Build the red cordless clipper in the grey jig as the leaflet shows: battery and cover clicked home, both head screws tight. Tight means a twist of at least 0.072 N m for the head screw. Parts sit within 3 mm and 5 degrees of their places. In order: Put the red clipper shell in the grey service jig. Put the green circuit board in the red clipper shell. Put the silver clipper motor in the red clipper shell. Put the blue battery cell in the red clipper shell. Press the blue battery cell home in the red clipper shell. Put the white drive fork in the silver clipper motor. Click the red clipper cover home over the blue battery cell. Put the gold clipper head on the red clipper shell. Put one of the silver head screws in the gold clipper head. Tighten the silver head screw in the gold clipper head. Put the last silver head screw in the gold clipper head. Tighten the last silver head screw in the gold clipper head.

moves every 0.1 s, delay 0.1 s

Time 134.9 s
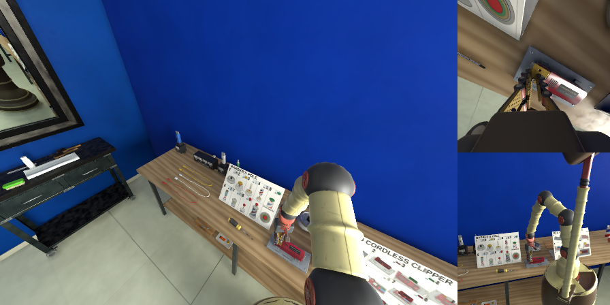C536 R573737360500600499600500494015e562574316

Re498507490
R500500499
hold
hold
hold
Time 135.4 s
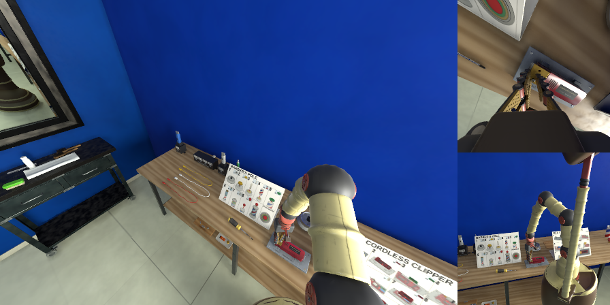C536 R574737360500600500600500494013e562574314

hold
hold
hold
hold
hold
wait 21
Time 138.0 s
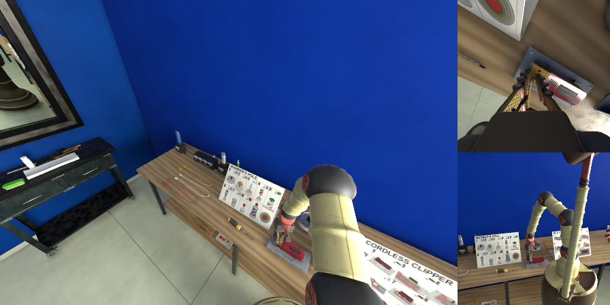C536 R573737359500600500600500494014e562574314

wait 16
R498498498501475500500
R497497498501450500500
R496497498500441500500
R497498497500441500500
R497498496500442500500
